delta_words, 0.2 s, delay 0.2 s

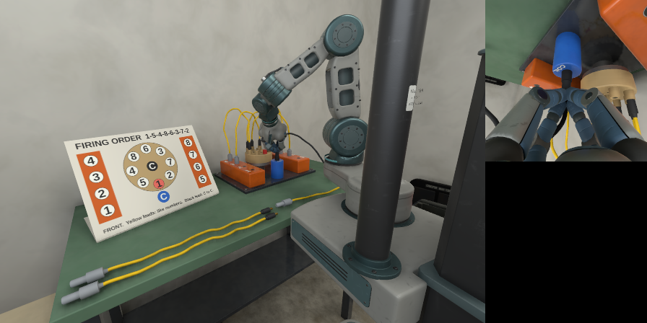R 135 203 912, 22 76 62, -53 -44 73, 4, tips 0 -9 159, 10 0 161, 0 14 160, -13 0 159. Base. Camera 355, -1 27 96, 100 5 0

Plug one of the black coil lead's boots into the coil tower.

R right 1 up 1 away 2 open 18t500489499i510500497m500508498r493500499 B500500500
